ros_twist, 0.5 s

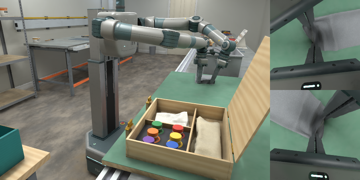R 603 166 16, 1 0 -100, 58 -81 1, 3. L 688 196 18, -26 -6 -96, -23 97 0, 3. Base. Camera 929 -1235 447, -49 80 -35, 85 52 1

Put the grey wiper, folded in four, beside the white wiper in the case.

right_twist: {linear: {x: -0.001, y: 0.002, z: 0.001}, angular: {x: 0.00, y: 0.00, z: 0.00}}
right_gripper: {position: 0.002}
left_twist: {linear: {x: 0.000, y: 0.000, z: 0.000}, angular: {x: 0.00, y: 0.00, z: 0.00}}
left_gripper: {position: 0.001}
cmd_vel: {linear: {x: 0.000, y: 0.000}, angular: {z: 0.000}}
